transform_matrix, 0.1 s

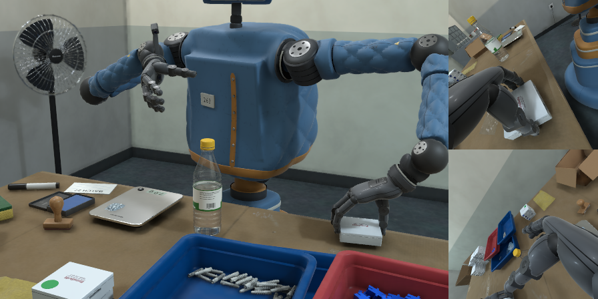R 439 117 320, -8 98 -17, 93 2 -36, 96, tips 17 -13 122, 29 106 124, 6 107 125, -18 107 121. L 275 547 31, -3 -12 -99, -52 85 -9, 81, tips 16 2 124, 28 -96 125, 6 -96 125, -17 -97 121. Camera 1238 995 500, -71 -64 -28, -67 74 1
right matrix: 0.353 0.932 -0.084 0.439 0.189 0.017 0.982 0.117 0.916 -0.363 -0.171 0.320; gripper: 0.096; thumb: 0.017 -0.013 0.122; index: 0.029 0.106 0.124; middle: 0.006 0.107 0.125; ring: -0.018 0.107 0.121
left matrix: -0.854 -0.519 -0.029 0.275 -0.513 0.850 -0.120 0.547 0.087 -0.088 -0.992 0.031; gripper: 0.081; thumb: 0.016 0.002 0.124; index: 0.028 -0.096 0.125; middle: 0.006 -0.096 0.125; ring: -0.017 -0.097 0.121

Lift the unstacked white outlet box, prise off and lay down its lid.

right matrix: 0.430 0.898 -0.094 0.443 0.110 0.052 0.993 0.129 0.896 -0.438 -0.076 0.323
left matrix: -0.844 -0.535 -0.034 0.285 -0.526 0.839 -0.140 0.541 0.104 -0.100 -0.990 0.053; gripper: 0.067; thumb: 0.019 -0.042 0.120; index: 0.026 -0.070 0.125; middle: 0.006 -0.084 0.124; ring: -0.017 -0.090 0.122
